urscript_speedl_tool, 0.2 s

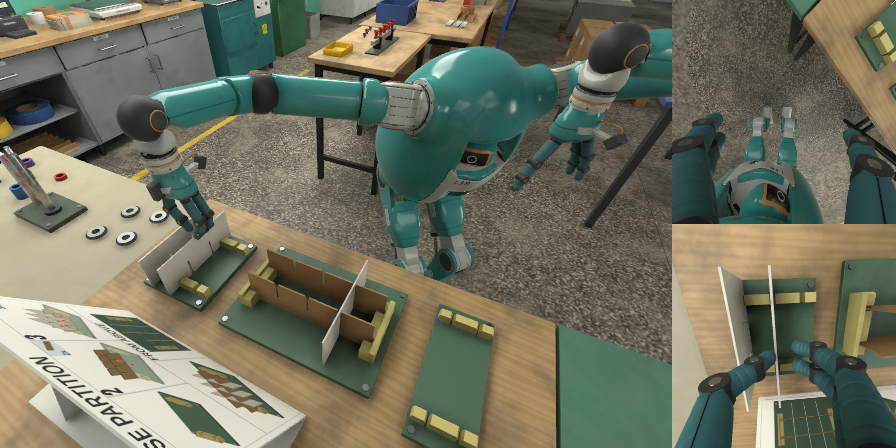R -287 479 497, 8 100 -3, 90 -9 -42, 17, tips 0 -17 145, 12 17 147, -12 16 146. L 430 379 549, 0 100 0, -94 0 -33, 126, tips 0 75 145, 12 -74 147, -12 -74 147. Base. Camera 602, 1 68 73, 100 -2 0

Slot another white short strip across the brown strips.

speedl(in_tool([0.000, -0.042, -0.006, 0.02, 0.01, 0.00]), a=5) # right
rq_move(222) # right
set_thumb([0.000, 0.000, 0.000]) # right
set_index([0.000, 0.000, 0.000]) # right
set_middle([0.000, 0.000, 0.000]) # right
speedl(in_tool([0.000, 0.000, 0.000, 0.00, 0.00, 0.00]), a=5) # left
rq_move(0) # left
set_thumb([0.000, 0.000, 0.000]) # left
set_index([0.000, 0.000, 0.000]) # left
set_middle([0.000, 0.000, 0.000]) # left
set_base([0.000, 0.000, 0.00])
